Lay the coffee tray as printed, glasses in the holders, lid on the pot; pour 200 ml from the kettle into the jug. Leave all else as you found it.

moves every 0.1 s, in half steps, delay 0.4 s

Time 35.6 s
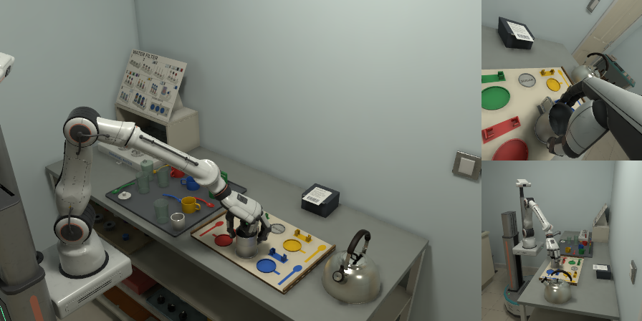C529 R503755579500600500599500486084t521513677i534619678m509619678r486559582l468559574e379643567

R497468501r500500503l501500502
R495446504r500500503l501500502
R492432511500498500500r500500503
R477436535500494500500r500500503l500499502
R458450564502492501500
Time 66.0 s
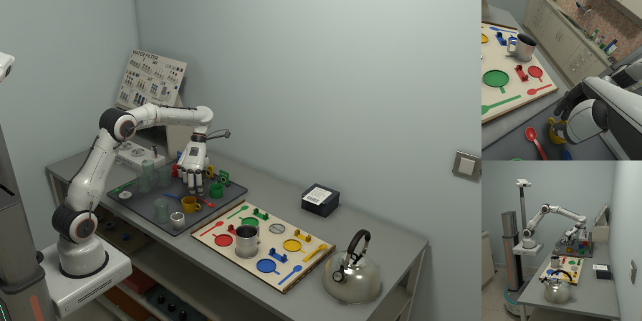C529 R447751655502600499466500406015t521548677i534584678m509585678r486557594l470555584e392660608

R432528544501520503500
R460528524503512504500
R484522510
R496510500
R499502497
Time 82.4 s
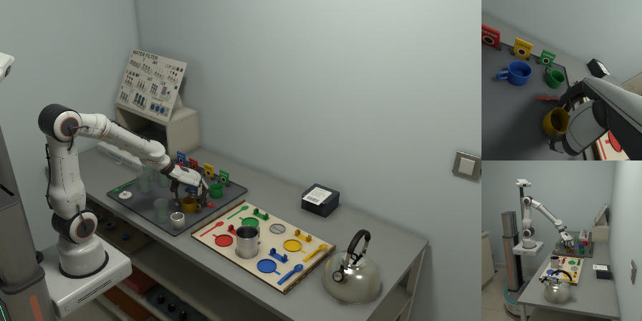C529 R444765650500600500594500533064t521524677i534609678m509609678r486557593l470555584e362640569

Rm500494500
Rt501508499i499495499m500498499r500500499
Rt501517497i499491498m500496498r500500496l501501497
Rt501523496i499490498m500494497l501501496
R501496498t501521496i499490498m500492497r500500496
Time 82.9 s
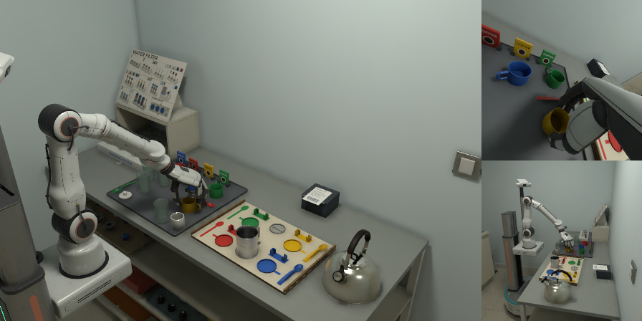C529 R444765650500600500594500533056t521525677i534604679m509602678r486557593l470555584e362640569

R501484498i499489498r500500496l501501496
R504470497m500491498r500501496
R514460490500502500500r500501496l500501497
R533456479500504500500r500501496l500501497
R563456461500504500500
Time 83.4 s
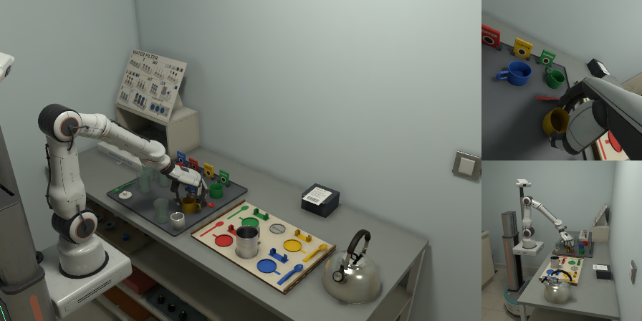C529 R444765650500600500594500533053t521528676i534602678m509602678r486557589l470556580e361640568

R590458445500506500500t502520496r500501496l500501497
R604462435500508500500
R609466430500508500500
R611470429499508497500r499502499l500501498
R610472431499508497500
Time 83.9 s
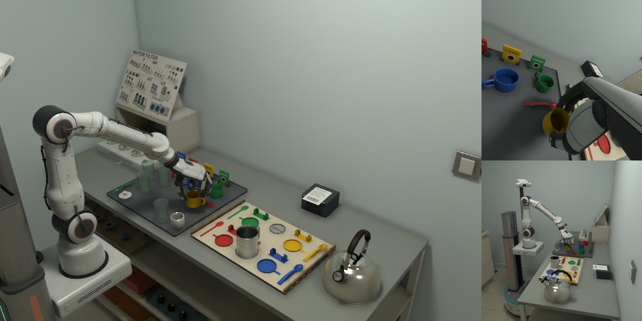C529 R454754643500600500595500531053t521528676i534602678m509602678r486558583l470558575e359640565

R610472431499508497500
R610472431499508497500r500502499
R611472429499508497500
R610472431499508497500
R611472429497510496500
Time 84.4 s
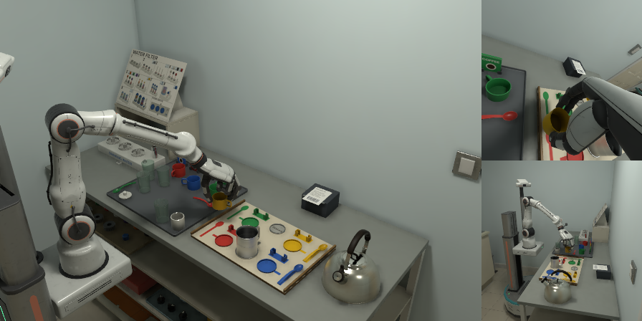C529 R484746625499600501597501524053t521528676i534602678m509602678r486560580l469560572e369641569

R610476431497510496500
R609482433499508497500
R610492431499508497500
R603516436499508497500
R593540443499508497500
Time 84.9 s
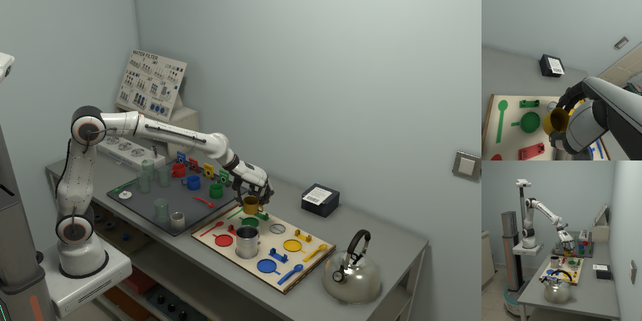C529 R514738605499600500599501516053t521528676i534602678m509602678r486561579l469560572e388646571

R570568457
R541580474498504495500
R517566489
R504544497
R497520501
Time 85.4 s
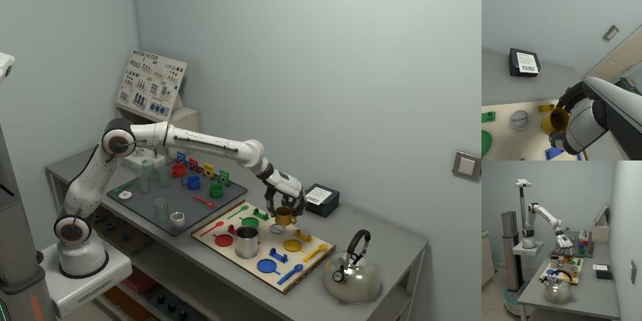C529 R541742588498600501599502510053t521528676i534602678m509602678r486561579l469560572e410657569

Rt503520497i498488498
hold
hold
hold
hold
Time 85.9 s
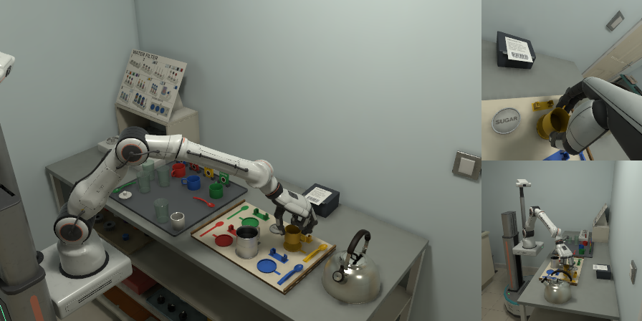C529 R546756585500600500600500509053t521528676i534602678m509602678r486561579l469560572e414660569

R495496502
hold
hold
hold
R500506500
R502516501
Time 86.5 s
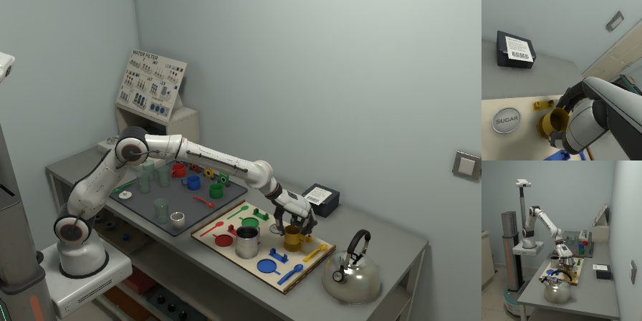C529 R545756586500600500600500509053t522528677i534602678m509602678r486561579l469560572e414660569

R500522500
R498522499
R498520499
R498516499
R497512501
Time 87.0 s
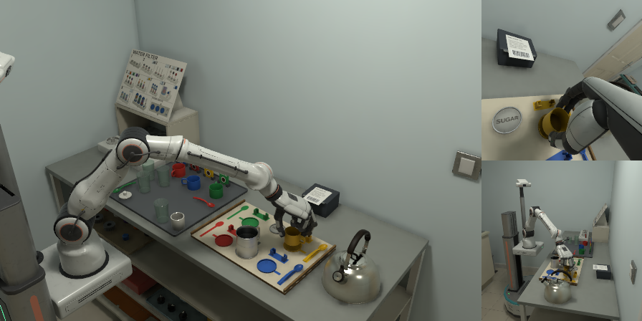C529 R546759586500600500600500509053t522528677i534602678m509602678r486561579l469560572e415661569

R496508500t501520496
hold
hold
hold
hold
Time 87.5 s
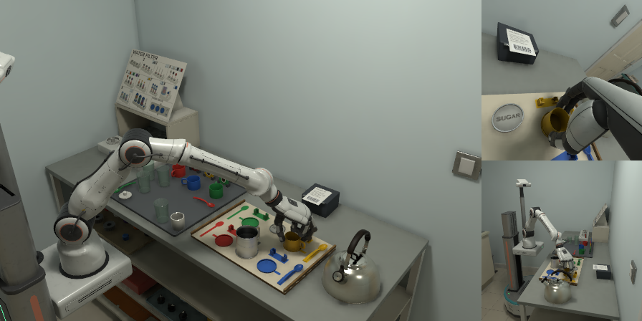C529 R546764586501600500600500509053t522528677i534602678m509602678r486561579l469560572e416662570

Rt500515497i499491498m500494498
Rt500505499i500497499m500498499
Rt500499500i500501500m500501500
Rt500499500i500501500m500501500
R498498499t500498500i500502500m500502500
Rt500498500i500502500m500502500
Rt500495500i500506500m500506500r500499502l500499502
Rt500492500i500509500m500510500l501496504
Rt500495500r500497508l500498506
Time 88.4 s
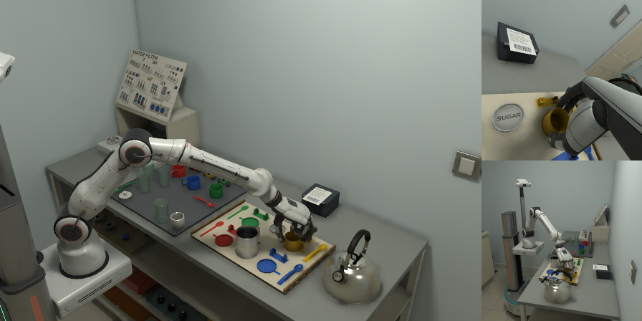C529 R546764586500600500600500509059t521525677i534605678m509604678r486561579l469560572e416662570

Rr500498505l501497505
Ri499501500r500498509l501499507
Rr500499507l501499506
R497496501r500499506l501500505
R497484501
R497468501
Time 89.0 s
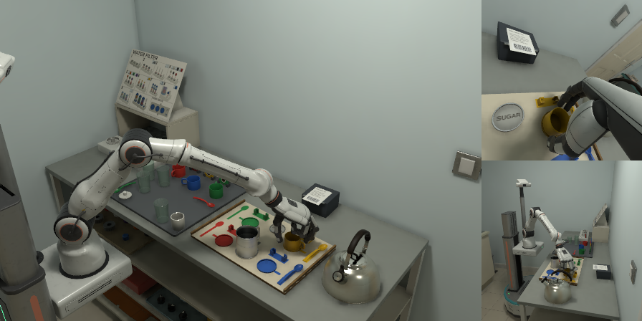C529 R546764586500600500600500509074t521519677i534614678m509614678r486558586l469556578e417662569

R490456506500502500500
R481456515500506500500
R464464535500514500500
R444474555499522502500
R433482569499526502500
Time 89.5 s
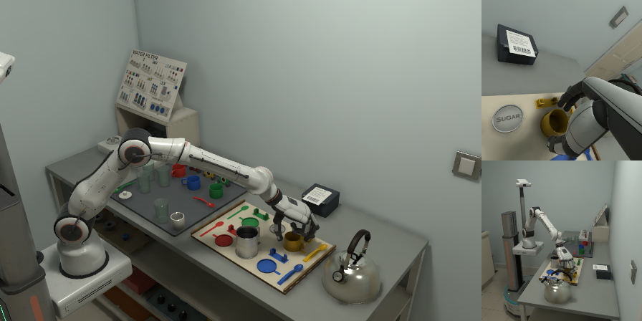C529 R546760586500600500600500508074t521519677i533614678m509614678r486557593l470555584e415661570

R424490576499530502500
R420494580499532502500
R418498584499532502500
R413500588499534502500
R409500592499538502500
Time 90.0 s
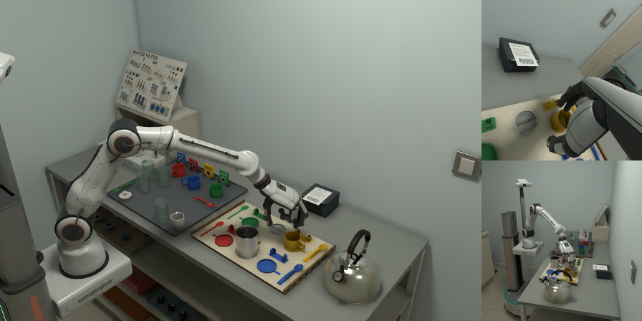C529 R533752599500600501600500490074t521519677i533614678m509614678r486557593l470555584e403653576

R408498594498538504500
R408500594498536504500
R408502594498536504500
R408500594498538504500
R408500594500538504500
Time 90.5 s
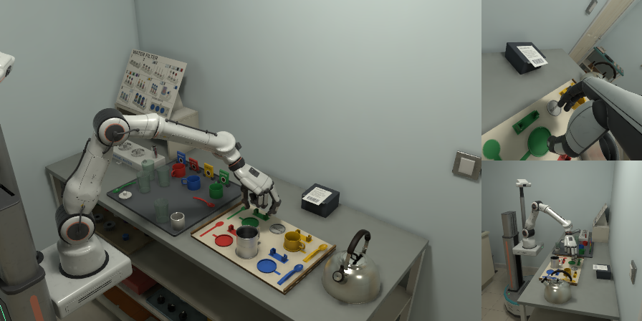C529 R511752623501600501591499458074t521519677i533614678m509614678r486557593l470555584e393650586

R407502596500538504500
R408502594500536504500
R408502594500536504500
R409500592501536503500
R412502592501536503500
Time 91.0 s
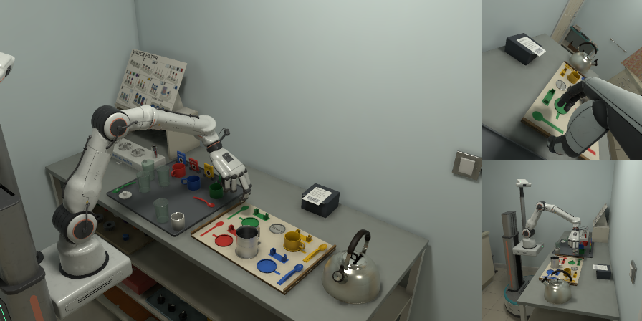C529 R487752649502600500570499429074t521519677i533614678m509614678r486557593l470555584e391655600

R412504592500536504500
R412506592500536504500
R418508584501532503500
R433510569503528504500
R454514546503520504500
